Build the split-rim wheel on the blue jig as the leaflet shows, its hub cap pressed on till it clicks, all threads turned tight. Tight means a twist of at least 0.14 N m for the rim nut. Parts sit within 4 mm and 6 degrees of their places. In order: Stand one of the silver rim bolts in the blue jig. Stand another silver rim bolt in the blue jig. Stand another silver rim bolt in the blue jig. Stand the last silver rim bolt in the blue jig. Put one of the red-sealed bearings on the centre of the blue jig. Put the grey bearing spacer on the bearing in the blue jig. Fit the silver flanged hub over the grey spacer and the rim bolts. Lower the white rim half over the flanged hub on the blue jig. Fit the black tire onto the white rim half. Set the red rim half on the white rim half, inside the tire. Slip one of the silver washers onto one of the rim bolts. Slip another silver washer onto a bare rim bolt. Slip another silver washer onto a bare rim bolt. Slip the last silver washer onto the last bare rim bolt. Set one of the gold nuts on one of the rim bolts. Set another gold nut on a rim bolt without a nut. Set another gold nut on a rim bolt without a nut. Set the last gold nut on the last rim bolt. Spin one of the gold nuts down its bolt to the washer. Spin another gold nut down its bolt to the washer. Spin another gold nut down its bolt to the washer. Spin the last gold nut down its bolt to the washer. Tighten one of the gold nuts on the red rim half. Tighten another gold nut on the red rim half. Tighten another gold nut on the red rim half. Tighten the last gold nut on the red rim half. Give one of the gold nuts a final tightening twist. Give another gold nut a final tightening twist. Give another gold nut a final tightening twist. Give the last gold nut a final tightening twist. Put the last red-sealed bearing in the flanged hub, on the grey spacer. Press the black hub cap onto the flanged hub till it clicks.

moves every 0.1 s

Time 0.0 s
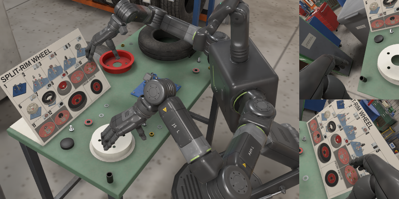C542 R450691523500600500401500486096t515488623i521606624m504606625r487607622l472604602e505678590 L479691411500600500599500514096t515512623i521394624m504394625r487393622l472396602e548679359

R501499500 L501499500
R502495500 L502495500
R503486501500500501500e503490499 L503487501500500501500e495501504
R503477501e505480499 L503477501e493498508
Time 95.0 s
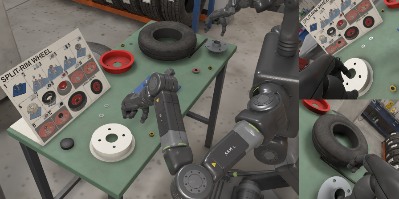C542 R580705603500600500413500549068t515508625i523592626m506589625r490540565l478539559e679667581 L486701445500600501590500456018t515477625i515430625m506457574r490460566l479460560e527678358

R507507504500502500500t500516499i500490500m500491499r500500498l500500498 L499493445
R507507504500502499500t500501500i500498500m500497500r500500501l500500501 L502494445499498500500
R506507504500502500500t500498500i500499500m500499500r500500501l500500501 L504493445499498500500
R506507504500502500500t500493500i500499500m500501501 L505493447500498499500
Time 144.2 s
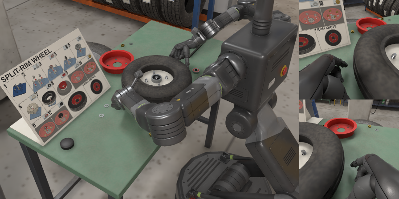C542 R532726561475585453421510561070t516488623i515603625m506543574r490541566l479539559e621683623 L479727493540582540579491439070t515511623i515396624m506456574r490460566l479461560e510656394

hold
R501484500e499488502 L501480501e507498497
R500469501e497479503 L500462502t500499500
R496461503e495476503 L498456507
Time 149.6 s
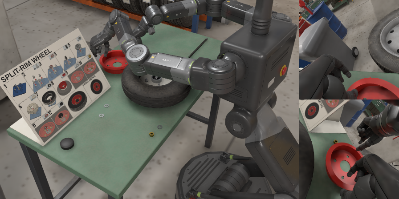C542 R477722578500600500400500493018t515523624i515570626m506543574r490540566l479539560e577670604 L438722576500600499600500507017t515476624i515430625m506456574r490460566l479461560e490680502

R501517500500500500500 L500517499
R502513500 L501513499
R502507500 L501507499
L502502499
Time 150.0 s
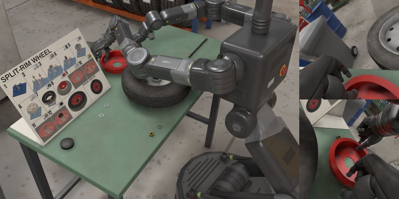C542 R477728578500600500400500493018t515523624i515570626m506543574r490540566l479539560e577673604 L437729576500600499600500507017t515476624i515430625m506456574r490460566l479461560e490683502

R501500499
hold
Rt500504501i500494500 Lt500495500i500504500
hold
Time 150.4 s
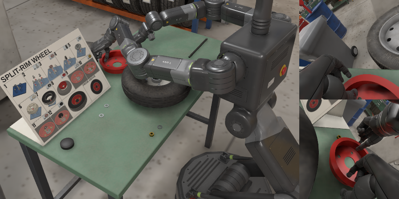C542 R477729578500600500400500493015t515525625i515567626m506543574r490540566l479539560e577673604 L437729575500600500600500507014t515474624i515432625m506456574r490460566l479461560e490683502

Rt500505500i500493500 Lt500495500
Rt500506500i501493500 Lt500496500i500504500
Rt500505500i501493500 Lt500496500
Rt500505500i501493500 Lt500496500i500504500
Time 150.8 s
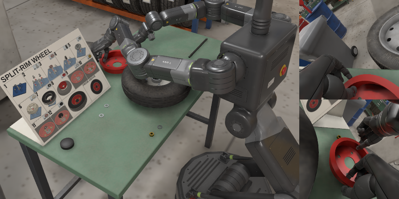C542 R477729578500600500400500493005t515531625i516560626m506543574r490540566l479539560e577673604 L437729575500600500600500507007t515468624i515436625m506456574r490460566l479461560e490683502

Rt500505499i500498499 Lt500496500i500504500
Rt500505500 Lt500496500i500504500
Rt500505500 Lt500496500i500504500
Rt500503499i501492498l500500499 Lt500501500i500504500
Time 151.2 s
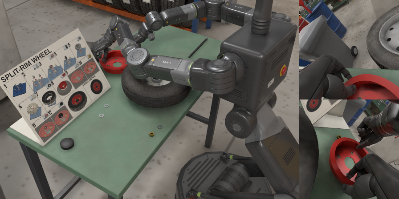C542 R477729578500600500400500493002t515535625i515560626m506544574r490540566l479539560e577673604 L438729575500600500600500507002t515465625i516440625m506456574r490460566l479461560e490683502

Rt500507497i502486496m500500497r500500497l500500498 Lt500499500i500502500
Rt501513495i503480494l501500497 Lt501493498i501506498m500500499r500500499l500500499
Rt501514495m500500497r500500497 Lt502486495i502510496m500500497r500500497l500500497
Ri503483494m500500497r500500497l501501497 Lt502482494i503514494l501500497
Rm500500497r500500497 Lt501484494i502513495m500500497r500500497
